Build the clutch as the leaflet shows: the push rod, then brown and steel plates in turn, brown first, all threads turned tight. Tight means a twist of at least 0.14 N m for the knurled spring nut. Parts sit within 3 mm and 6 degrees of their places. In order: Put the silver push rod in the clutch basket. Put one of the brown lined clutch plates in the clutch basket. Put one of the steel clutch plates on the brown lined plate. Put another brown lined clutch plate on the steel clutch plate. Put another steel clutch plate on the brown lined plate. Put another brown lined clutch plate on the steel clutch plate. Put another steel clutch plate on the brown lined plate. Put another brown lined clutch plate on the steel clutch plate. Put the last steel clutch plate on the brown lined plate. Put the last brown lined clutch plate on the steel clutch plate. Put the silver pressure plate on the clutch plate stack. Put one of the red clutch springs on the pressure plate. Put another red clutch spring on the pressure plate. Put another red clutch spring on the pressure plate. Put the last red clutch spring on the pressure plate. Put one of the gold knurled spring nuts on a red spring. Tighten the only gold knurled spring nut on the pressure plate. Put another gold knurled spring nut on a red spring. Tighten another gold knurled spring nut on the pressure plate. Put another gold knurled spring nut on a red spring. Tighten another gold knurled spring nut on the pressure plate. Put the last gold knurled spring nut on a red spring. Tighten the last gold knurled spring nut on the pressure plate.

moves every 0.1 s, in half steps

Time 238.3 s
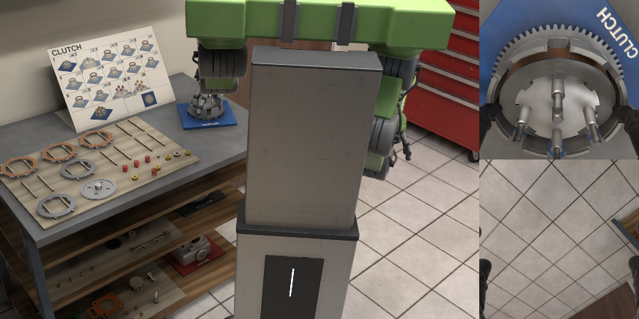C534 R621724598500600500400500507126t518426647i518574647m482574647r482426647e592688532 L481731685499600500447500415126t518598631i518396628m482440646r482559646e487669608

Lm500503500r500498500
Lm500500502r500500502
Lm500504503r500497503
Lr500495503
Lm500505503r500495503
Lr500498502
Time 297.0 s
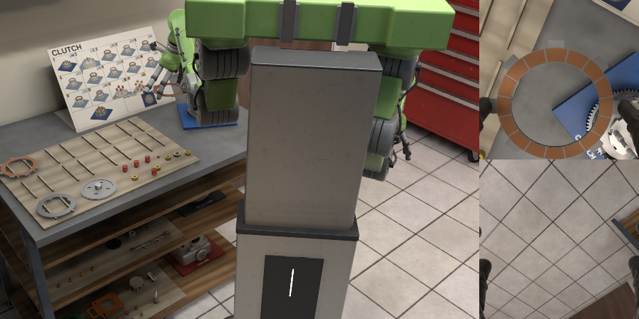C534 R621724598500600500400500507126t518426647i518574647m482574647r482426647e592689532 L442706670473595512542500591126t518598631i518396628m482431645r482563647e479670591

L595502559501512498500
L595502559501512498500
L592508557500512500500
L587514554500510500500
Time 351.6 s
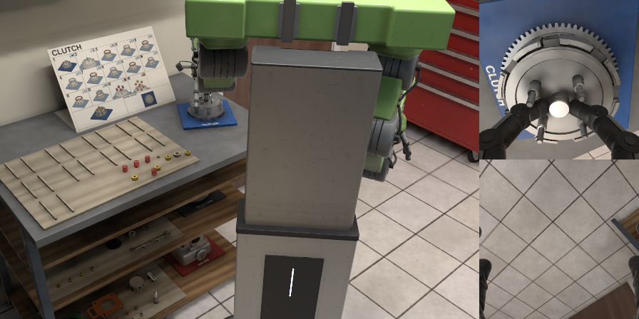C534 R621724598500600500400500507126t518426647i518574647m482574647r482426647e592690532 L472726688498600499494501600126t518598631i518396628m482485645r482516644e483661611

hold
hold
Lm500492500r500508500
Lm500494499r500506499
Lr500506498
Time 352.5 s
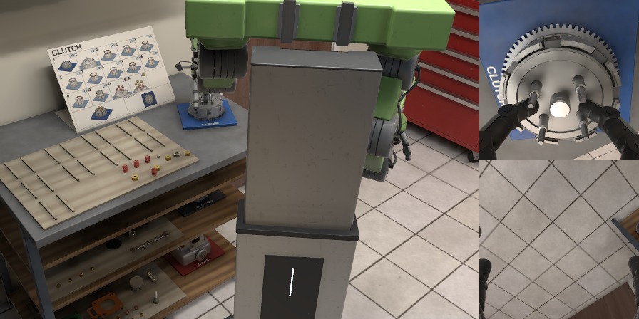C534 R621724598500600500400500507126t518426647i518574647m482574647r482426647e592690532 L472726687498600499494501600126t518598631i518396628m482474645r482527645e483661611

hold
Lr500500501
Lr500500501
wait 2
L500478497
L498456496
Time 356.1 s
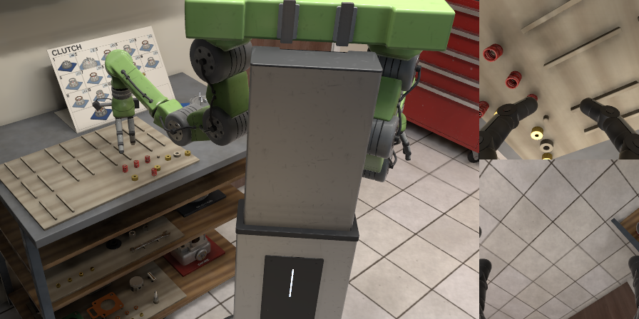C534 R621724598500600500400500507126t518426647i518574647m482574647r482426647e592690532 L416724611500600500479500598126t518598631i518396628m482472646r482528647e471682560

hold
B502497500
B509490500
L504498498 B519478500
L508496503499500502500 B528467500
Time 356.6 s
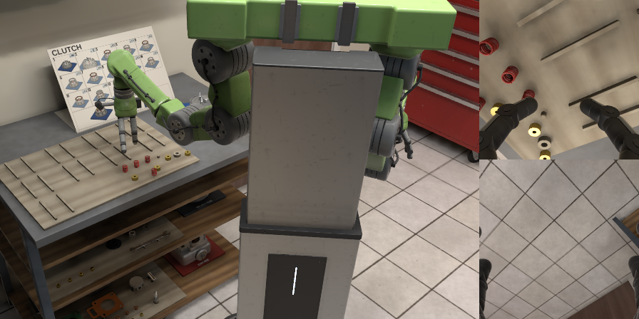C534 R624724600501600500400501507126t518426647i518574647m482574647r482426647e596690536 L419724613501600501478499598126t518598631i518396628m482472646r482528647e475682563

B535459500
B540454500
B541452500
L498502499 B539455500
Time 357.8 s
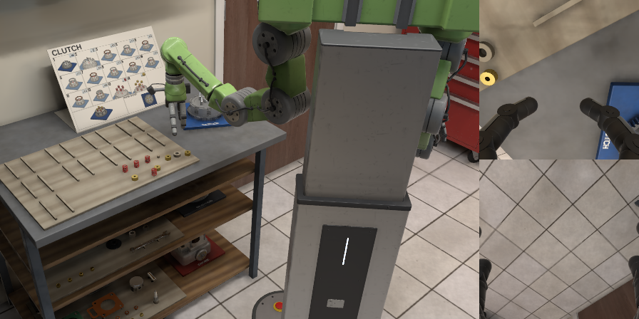C534 R658724626500600500400500507126t518426647i518574647m482574647r482426647e630690561 L454724639500600500478500598126t518598631i518396628m482472646r482528647e508682588

hold
hold
hold
hold
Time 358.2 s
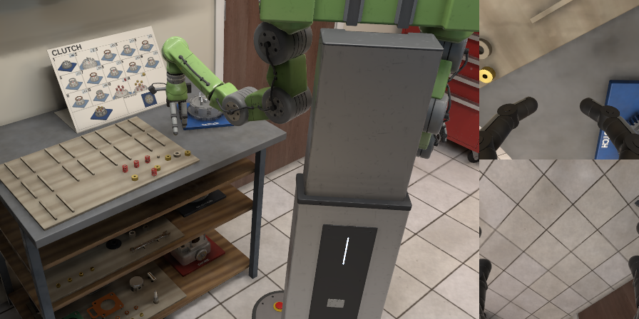C534 R659725627500600500400500507126t518426647i518574647m482574647r482426647e630690561 L455724640500600500479500598126t518598631i518396628m482472646r482528647e508682589

hold
L488500479
L475498460
L457494437
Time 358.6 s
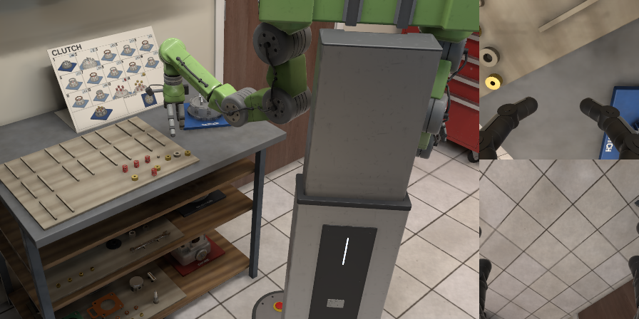C534 R659724626500600500400500507126t518426647i518574647m482574647r482426647e630690561 L452724636500600500478500598126t518598631i518396628m482472646r482528647e508682587

L447488420500502500500
L440482409
L438482405500502500500
L437486407
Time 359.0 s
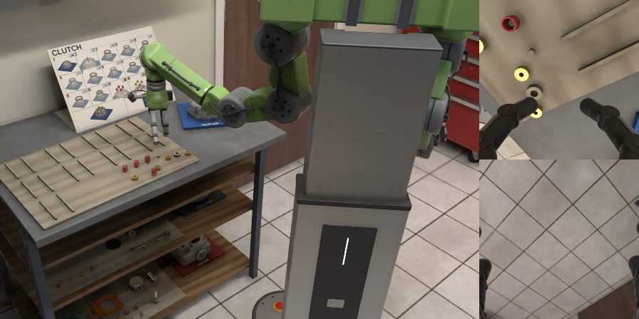C534 R659724626500600500400500507126t518426647i518574647m482574647r482426647e630690561 L440721619500600501480499598126t518598631i518396628m482472646r482528647e504679582

L442494413499502502500
L453514429
L466532448
L483538473
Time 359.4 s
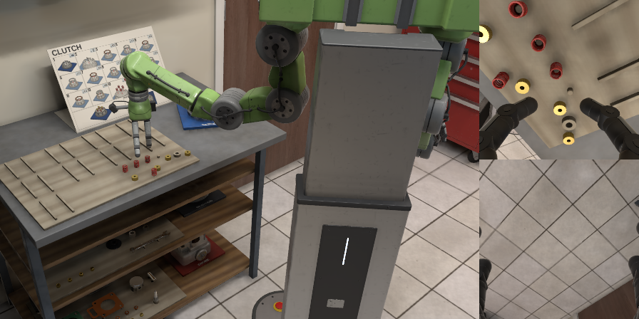C534 R659724626500600500400500507126t518426647i518574647m482574647r482426647e630690561 L430724604500600500481500598126t518598631i518396628m482472646r482528647e500679578

L494530488
L501516496
L501504498500500500500
hold
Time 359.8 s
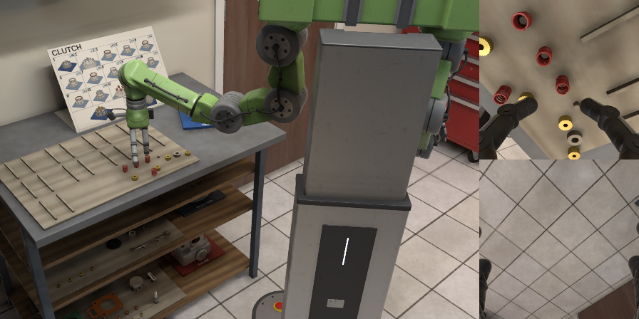C534 R659724626500600500400500507126t518426647i518574647m482574647r482426647e630690561 L428728603500600500481500598126t518598631i518396628m482472646r482528647e500681578

hold
Lt500491508m500503501r500497500
Lt500499502
Lt500501499m500503500r500497500
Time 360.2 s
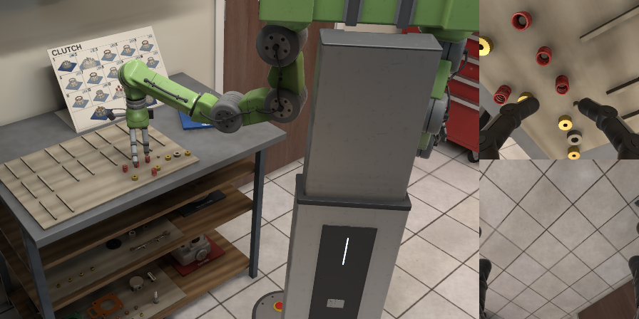C534 R659724626500600500400500507126t518426647i518574647m482574647r482426647e630690561 L428728603500600500481500598126t518595635i518396628m482475647r482526647e500681578

Lt500506495
hold
Lt500501500
hold
Lt500500501
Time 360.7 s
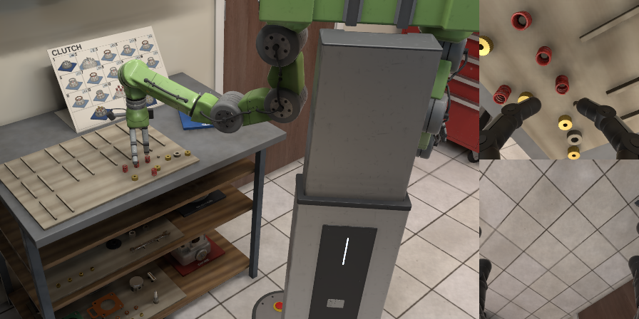C534 R659724626500600500400500507126t518426647i518574647m482574647r482426647e630690561 L428728603500600500481500598126t518599632i518396628m482476647r482525647e500681578

Lt500502499
Lt500503497
hold
hold
L503512502t500499500
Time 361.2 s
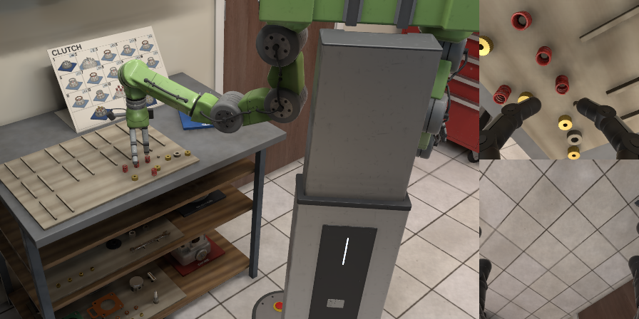C534 R659724626500600500400500507126t518426647i518574647m482574647r482426647e630690561 L428728603500600500481500598126t518602629i518396628m482476647r482525647e500681578

L504526505t500499501
L502532504t500499501
L500530503t500499501
L502526501t500500501
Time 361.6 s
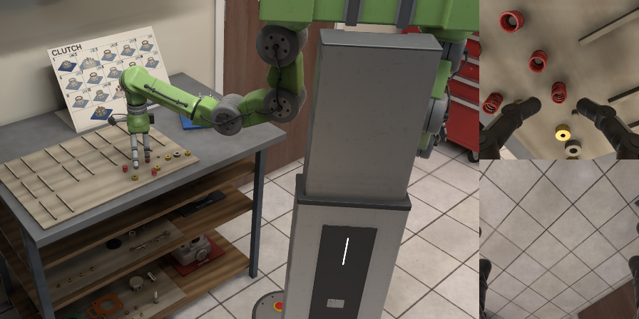C534 R659724626500600500400500507126t518426647i518574647m482574647r482426647e630690561 L429734604500600500481500598126t518601630i518396628m482476647r482525647e500684578

L501522498t500501500
L501516498t500501499
L502514497t500501499
hold
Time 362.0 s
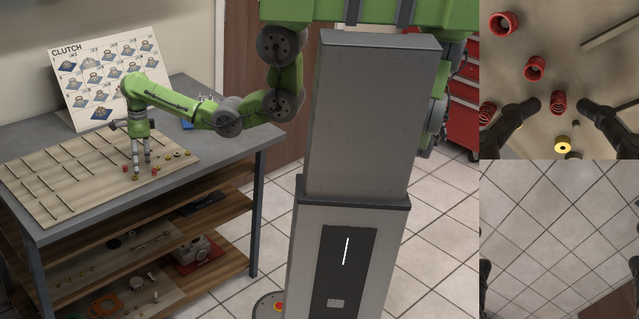C534 R659724626500600500400500507126t518426647i518574647m482574647r482426647e630690561 L429738604500600500481500598126t518601630i518396628m482476647r482525647e500685578

Lt500500499
hold
Lt500499500
Lt500498502m500508501r500492500
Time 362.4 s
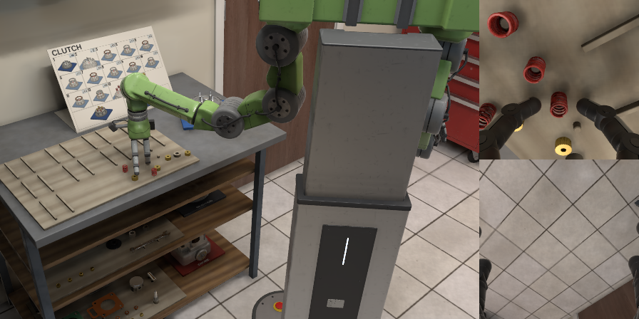C534 R659724626500600500400500507126t518426647i518574647m482574647r482426647e630690561 L429739604500600500481500598126t518601629i518396628m482476647r482525647e501685578

Lt500497502m500506501r500493501
Lt500499501m500507501r500493501
Lm500509500r500492500
Lt500501500m500507499r500493499
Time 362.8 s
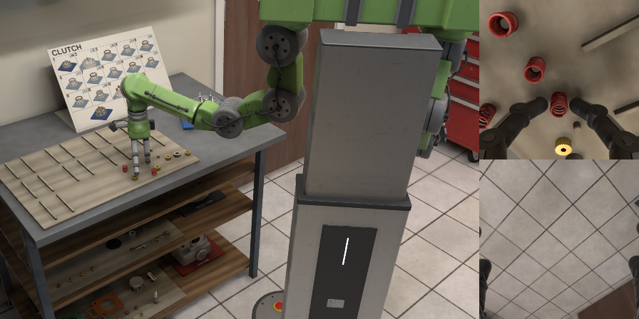C534 R659724626500600500400500507126t518426647i518574647m482574647r482426647e630690561 L429739604500600500481500598126t518600631i518396628m482483648r482517648e501685578

hold
Lm500506498r500494499
Lt500502499m500508497r500490498
Lt500502498m500511496r500489497
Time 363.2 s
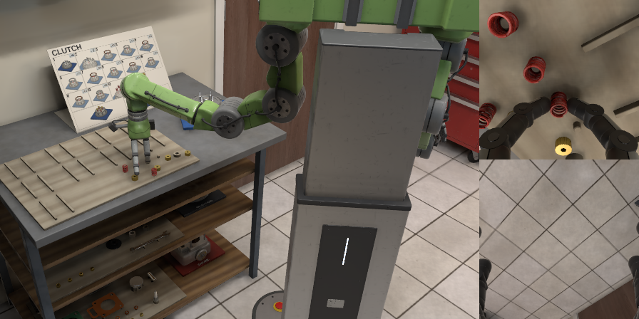C534 R659724626500600500400500507126t518426647i518574647m482574647r482426647e630690561 L429739604500600500481500598126t518601631i518396628m482486648r482514648e501685578

Lt500502498m500513495r500487496
Lr500487495
hold
hold
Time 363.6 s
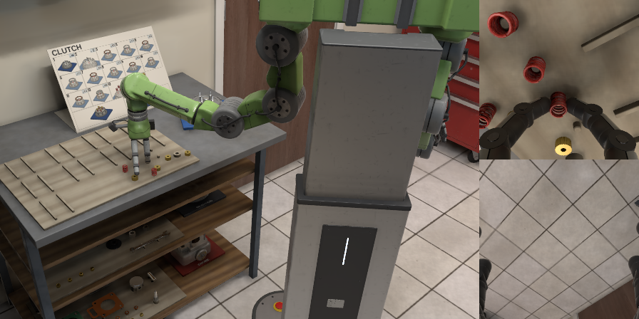C534 R659724626500600500400500507126t518426647i518574647m482574647r482426647e630690561 L429739604500600500481500598126t518602629i518396628m482486647r482513648e501685578

L501482498
L503464500
L505454504500502500500
L511456513500506500500
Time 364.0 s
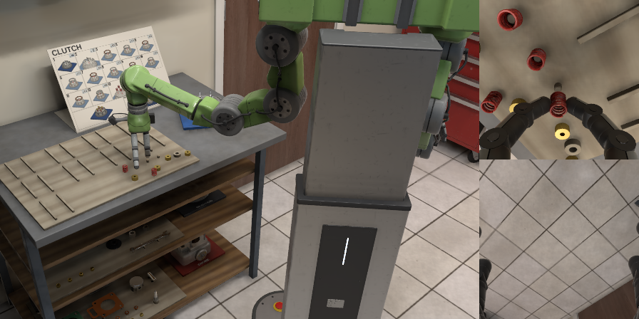C534 R659724626500600500400500507126t518426647i518574647m482574647r482426647e630690561 L429732604500600500482500598126t518602629i518396628m482486647r482513648e500683578

L525462538500512500500
L537470564500520500500
L549476582500526500500
L554478589500528500500
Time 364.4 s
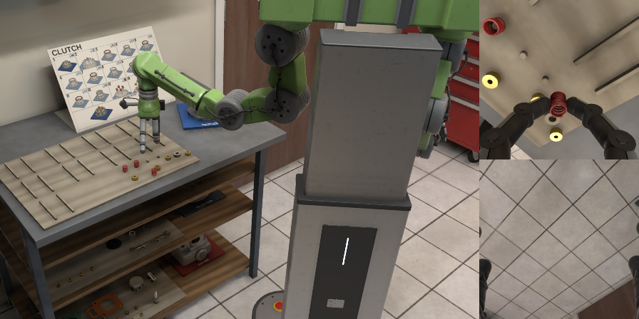C534 R659724626500600500400500507126t518426647i518574647m482574647r482426647e630690561 L437726618499600500496500600126t518602629i518396628m482486647r482513648e503681582

L557478591500528500500
L559478592501526498500
L557478591501526498500
L557478591501528498500
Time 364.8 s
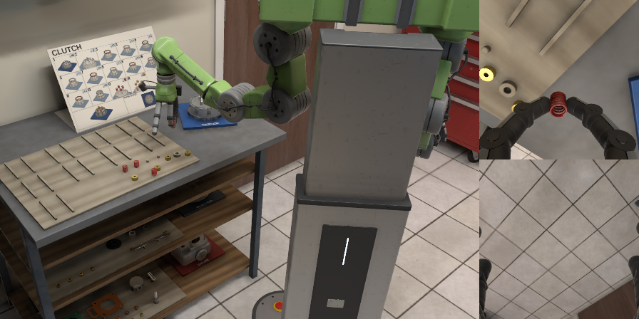C534 R659724626500600500400500507126t518426647i518574647m482574647r482426647e630690561 L449722637500600499516501599126t518602629i518396628m482486647r482513648e506679588

L557476591503528500500
L557476591503528500500
L557478591501528498500
L559480590501528498500
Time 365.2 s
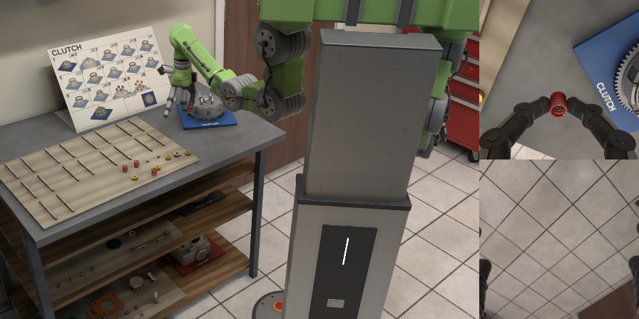C534 R659724626500600500400500507126t518426647i518574647m482574647r482426647e630690561 L461718657500600499535501594126t518602629i518396628m482486647r482513648e507675597

L557482591502526501500
L557484591502526501500
L557484588503524500500
L553486583503518500500
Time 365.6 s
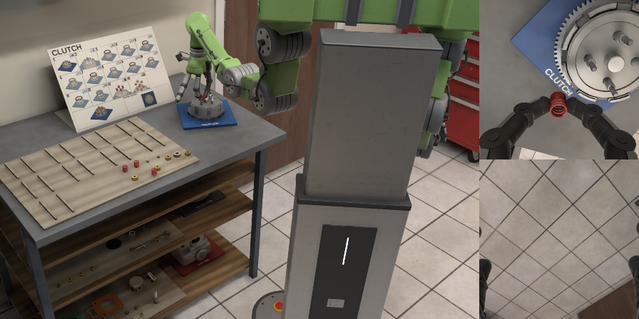C534 R659724626500600500400500507126t518426647i518574647m482574647r482426647e630690561 L471715673499600499550501587126t518602629i518396628m482486647r482513648e508671608

L544490572503510500500
L535494557
L523502536
L513508519
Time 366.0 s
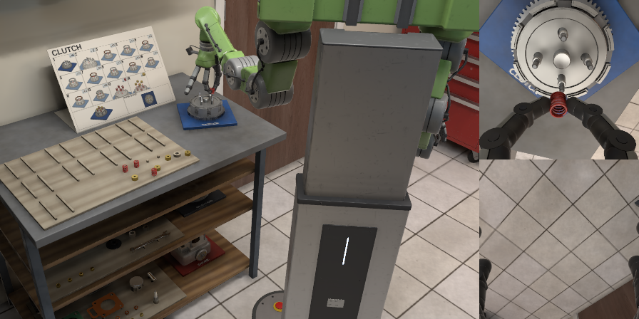C534 R659724626500600500400500507126t518426647i518574647m482574647r482426647e630690561 L479715686500600500554500584126t518602629i518396628m482486647r482513648e509668617

L505508506
hold
hold
hold
L501508496
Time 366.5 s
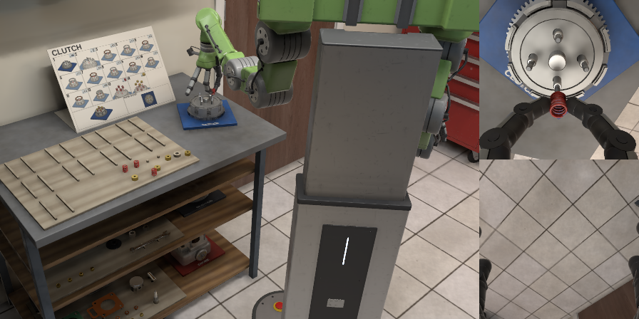C534 R659724626500600500400500507126t518426647i518574647m482574647r482426647e630690561 L479716687500600500554500584126t518602629i518396628m482486647r482513648e509669617

L499518494501500498500
L499524494
L500524497
L500524497
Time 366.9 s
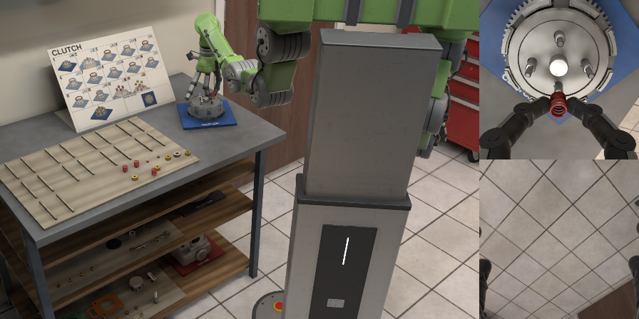C534 R659724626500600500400500507126t518426647i518574647m482574647r482426647e630690561 L479719687501600501554499584126t518602629i518396628m482486647r482513648e509671617

L501522498
L501520498
L501516498
L500510497
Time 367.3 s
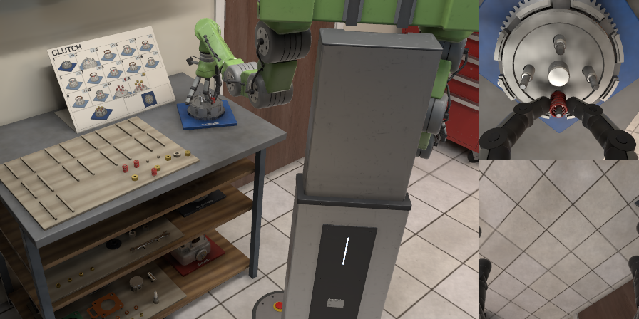C534 R659724626500600500400500507126t518426647i518574647m482574647r482426647e630690561 L479725687500600501554499584126t518602629i518396628m482486647r482513648e509673616

hold
hold
hold
Lm500493499r500507499
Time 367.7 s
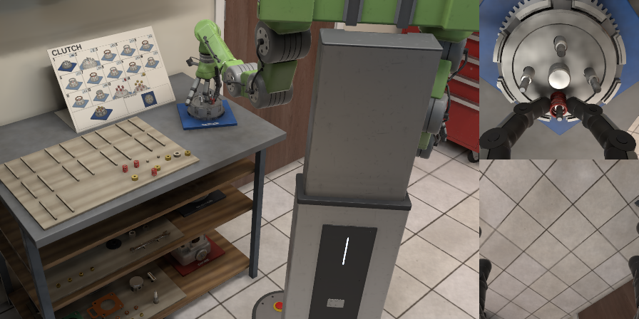C534 R659724626500600500400500507126t518426647i518574647m482574647r482426647e630690561 L479725687500600501554499584126t518602629i518396628m482486647r482513648e509674616

Lm500494499r500506499
Lm500494499r500506499
Lm500492500r500508500
Lm500492500r500508500
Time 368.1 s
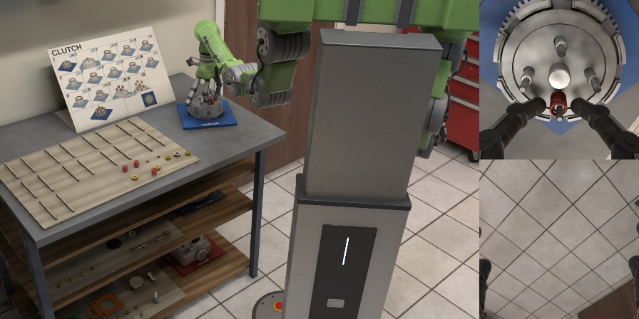C534 R659724626500600500400500507126t518426647i518574647m482574647r482426647e630690561 L479725687500600501554499584126t518602629i518396628m482480646r482520647e509674616

Lm500494500
hold
hold
hold
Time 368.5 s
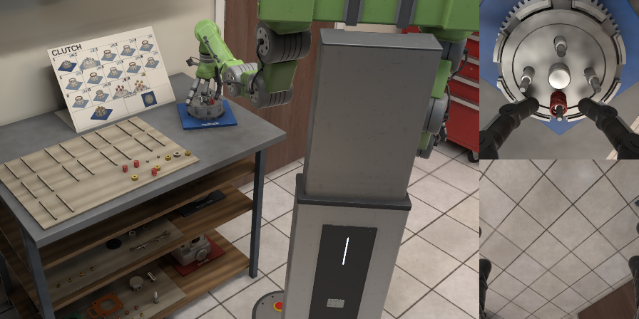C534 R659724626500600500400500507126t518426647i518574647m482574647r482426647e630690561 L479725687500600501554499584126t518603629i518396628m482474646r482526647e509674616

L501478498
L499460494499500502500t500499501
L493454485
L487462471
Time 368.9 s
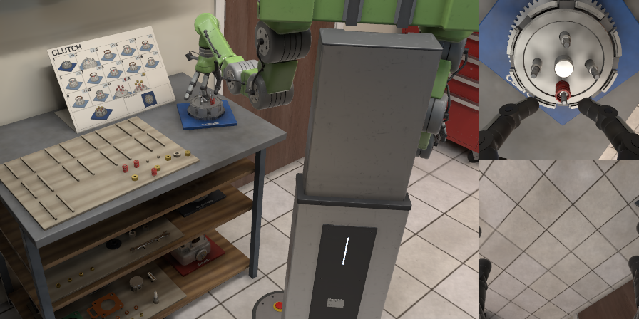C534 R659724626500600500400500507126t518426647i518574647m482574647r482426647e630690561 L478719685500600500554500584126t518602629i518396628m482474646r482526647e509671616

L468476445498494499500
L452492420498488499500
L442502406498480499500
L440506402500474500500
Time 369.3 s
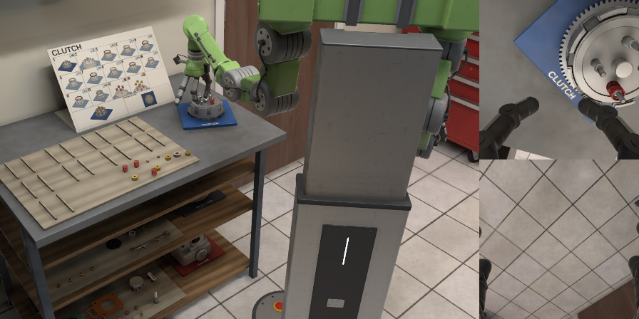C534 R659724626500600500400500507126t518426647i518574647m482574647r482426647e630690561 L468717669500600501545499589126t518602630i518396628m482474646r482526647e508673607

L437508400499470502500
L439510401497470500500
L439512401497470500500
L439514401498472499500
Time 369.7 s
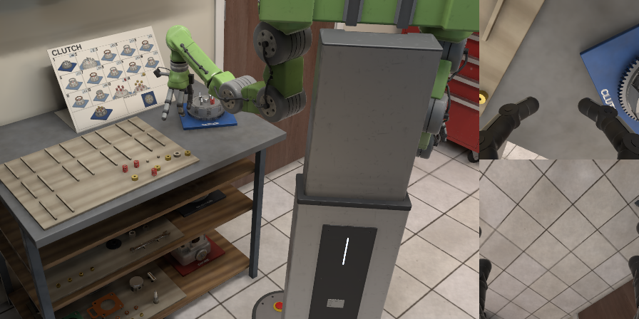C534 R659724626500600500400500507126t518426647i518574647m482574647r482426647e630690561 L455719649500600501525500597126t518602630i518396628m482474646r482526647e506676596

L439514401498472499500
L439514401499472502500
L439516401499470502500
L440516402499470502500
